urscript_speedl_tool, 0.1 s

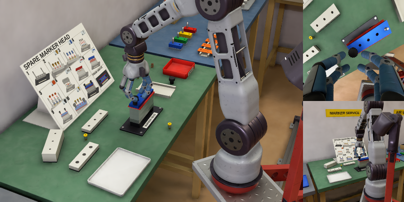R -58 916 1392, 1 100 0, 84 -1 54, 37, tips 18 -26 146, 18 27 147, -18 18 145, -18 -18 144. Base. Camera 1078, 0 56 83, 100 0 0

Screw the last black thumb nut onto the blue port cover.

speedl(in_tool([0.090, 0.148, -0.032, -0.01, 0.00, -0.88]), a=5)
rq_move(185)
set_thumb([0.000, 0.000, 0.000])
set_index([0.000, -0.011, 0.002])
set_middle([0.000, 0.020, 0.007])
set_ring([0.000, -0.020, 0.007])
set_base([0.000, 0.000, 0.00])
